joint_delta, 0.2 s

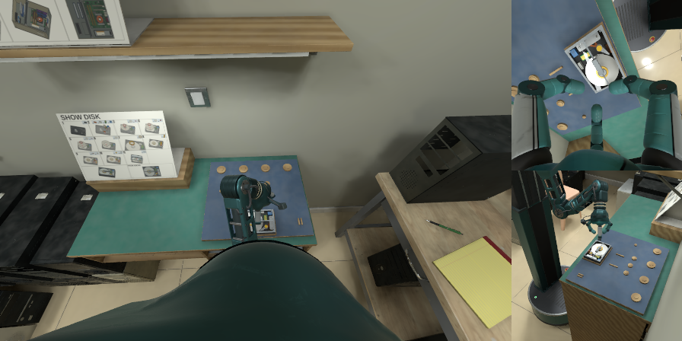R joints -19 7 128 -41 -112 -133, 394 39 1015, 0 0 -100, -63 78 0, 40, tips 0 -28 137, 25 14 137, -24 14 136. Torso joints 788. Base. Head 7 54. Camera 103 9 1673, 58 7 -81, 12 -99 0

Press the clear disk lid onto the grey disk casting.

done
